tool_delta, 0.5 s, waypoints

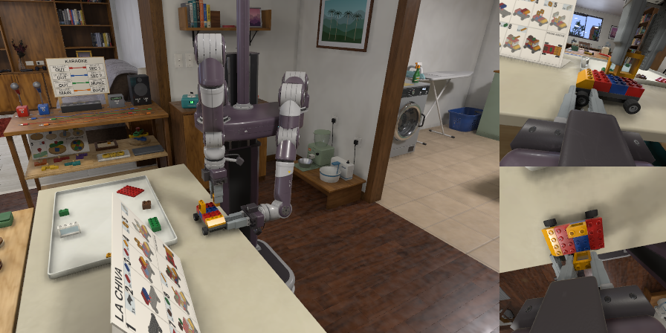R -115 564 993, 0 100 0, -44 0 90, 31. L -73 639 943, -89 -1 -46, -46 1 89, 27. Base. Camera 662, 0 41 91, 100 -1 0

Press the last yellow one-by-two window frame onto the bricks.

R504500509500500500469 L499500500500500500473 B500500500
